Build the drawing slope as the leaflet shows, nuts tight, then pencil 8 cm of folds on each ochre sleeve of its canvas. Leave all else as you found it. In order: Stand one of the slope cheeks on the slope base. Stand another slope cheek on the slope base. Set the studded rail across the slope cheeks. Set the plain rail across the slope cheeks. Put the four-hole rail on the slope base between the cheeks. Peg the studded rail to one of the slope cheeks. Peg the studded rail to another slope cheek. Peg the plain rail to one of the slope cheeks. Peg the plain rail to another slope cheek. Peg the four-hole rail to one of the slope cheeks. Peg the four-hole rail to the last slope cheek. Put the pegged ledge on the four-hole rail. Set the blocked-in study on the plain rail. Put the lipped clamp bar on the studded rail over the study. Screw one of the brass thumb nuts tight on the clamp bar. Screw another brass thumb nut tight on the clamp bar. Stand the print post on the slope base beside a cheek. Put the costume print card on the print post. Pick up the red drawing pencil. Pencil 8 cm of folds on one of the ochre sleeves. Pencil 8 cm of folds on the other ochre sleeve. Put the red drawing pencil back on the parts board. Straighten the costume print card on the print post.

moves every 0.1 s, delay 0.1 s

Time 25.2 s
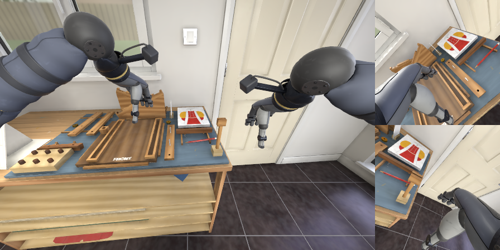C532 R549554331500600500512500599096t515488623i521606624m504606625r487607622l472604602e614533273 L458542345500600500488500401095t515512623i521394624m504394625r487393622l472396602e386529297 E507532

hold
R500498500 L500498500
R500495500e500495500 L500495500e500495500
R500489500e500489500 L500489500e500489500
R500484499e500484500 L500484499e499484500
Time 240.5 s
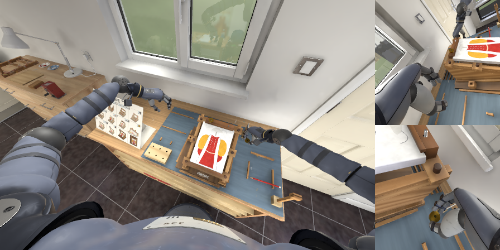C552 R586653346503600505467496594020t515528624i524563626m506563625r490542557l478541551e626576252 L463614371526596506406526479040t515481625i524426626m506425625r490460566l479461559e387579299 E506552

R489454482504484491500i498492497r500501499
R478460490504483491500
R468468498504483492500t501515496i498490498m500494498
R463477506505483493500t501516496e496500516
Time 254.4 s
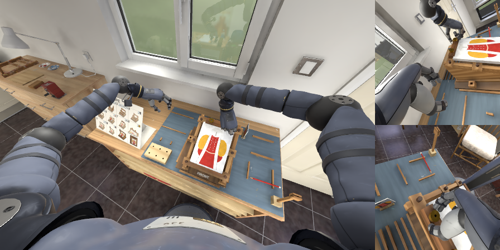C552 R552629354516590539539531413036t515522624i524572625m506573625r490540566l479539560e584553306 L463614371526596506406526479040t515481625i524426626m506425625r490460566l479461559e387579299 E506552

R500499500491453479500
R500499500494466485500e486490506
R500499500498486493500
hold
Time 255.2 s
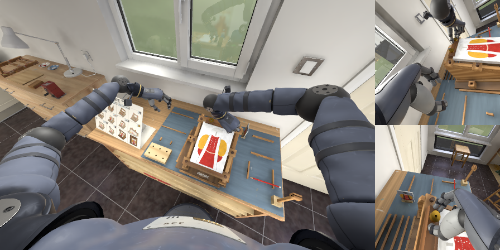C552 R552629354517590539580511441034t515522624i524571625m506572625r490540566l479539560e578550309 L463614371526596506406526479040t515481625i524426626m506425625r490460566l479461559e387578299 E506552

Rt500504500i500495500m500495500
Rt500504500i500496500m500495500
Rt500504500m500495500
Ri499500500m500499500
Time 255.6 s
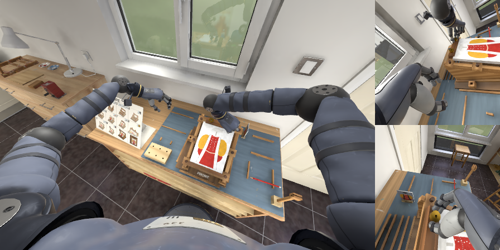C552 R552629354517590539580511441022t515528624i524565626m506566626r490540566l479539560e578550309 L463614371526596506406526479040t515481625i524426626m506425625r490460566l479461559e387578299 E506552

Rt500509498i499495499m500495498r500500499l500500499
R500500500500501501500t501519494i499490497m499491496r500500497l500500497
R500501500501507503500t502521493i499488496m499489495l501500497
R500501500503515507500m499488496r500500497
R500500500505529513500t502517494i498490497m500490496r500500497l501501497
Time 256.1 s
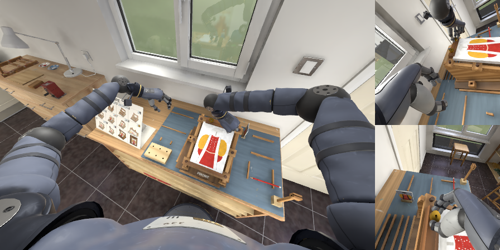C552 R552629354517591539575514435019t515530624i524564625m506564625r490540563l479539557e579551308 L463614371526596506406526479040t515481625i524426626m506425625r490460566l479461559e387578299 E506552

R500500500507541518500t502517495m500490497
R500501500508545520500t502516495r500500497e520509491
R500501500509546520500t502515496i498491498m500491497r500500497l500500498
R500500500509546520500t501515496i498492498m500493497l500500498
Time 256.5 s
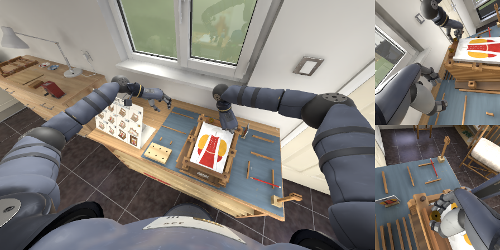C552 R551630354517591539519536409019t515530624i524563625m506564625r490540560l479540554e588556304 L463614371526596506406526479040t515481625i524426626m506425625r490460566l479461559e387579299 E506552

R501501500508546520500t501513496r500501497l500500498
R501501500508546521500t501512497i499493498m500494498l500501498e535507477
R500500500509546521500t501511497i499494498m500495498
R500500500509546520500r499501499
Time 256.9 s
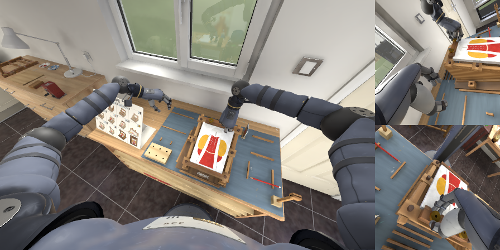C552 R552629354517591539445541428019t515529624i524563625m506564625r490541557l479540552e603559294 L463614371526596506406526479040t515481625i524426626m506425625r490460566l479461559e387579299 E506552

R501501500509546520500t501510497l500501499
R501501500509546520500r499501499
R501500501509546520500t501511497r500502499e526506467
R500500501508543519500t501514496i498493498m500494498
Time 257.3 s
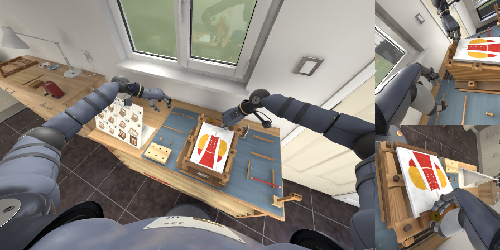C552 R552629354517590539403523489020t515529624i524563625m506564625r490542556l478541551e615563280 L463614371526596506406526479040t515481625i524426626m506425625r490460566l479461559e387578299 E506552

R499501500507539518500t502515496i498492498m500493498e514520471
R499501500507537517500t502516496e507539469
R499501500507537516500e500548469
R500501500507538516500t502515496i499493498m500494498e493548472
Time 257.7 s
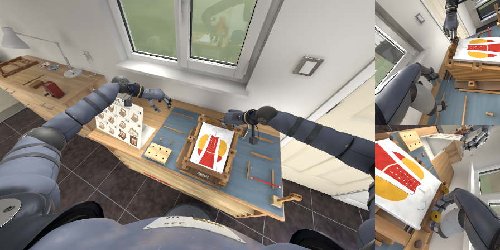C552 R551630354516591539412495547019t515529624i524563625m506563625r490543556l478542551e619577267 L463614371526596506406526479040t515481625i524426626m506425625r490460566l479461559e387579299 E506552

R499501500507540517500t502514496
R499501500508543518500t502511497i499494498m500495498
R499501500509546519500t502510497i499495498m500496498
R500501501509548520500t502510498
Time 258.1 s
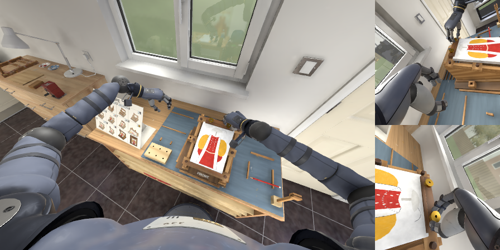C552 R551630354515591539460470586020t515528624i524563625m506564625r490543556l478542551e610599257 L463614371526596506406526479040t515481625i524426626m506425625r490460566l479461559e387579299 E506552

R500501501508548520500
R499500500508548519500t502514496i499494498m500495498e441543501
R499501500508548519500t502516495
R499501500508548519500m500494498
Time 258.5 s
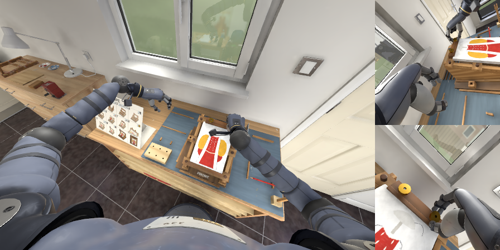C552 R552630354515590540535457583020t515528624i524563625m506564625r490543556l478542551e586618256 L463614371526596506406526479040t515481625i524426626m506425625r490460566l479461559e387579299 E506552

R499501499507548520500t502515496i498493498e439516518
R499500500507545519500t502516496
R498500500504529512500i498492498m500493498e465501516
R498500500501511504500
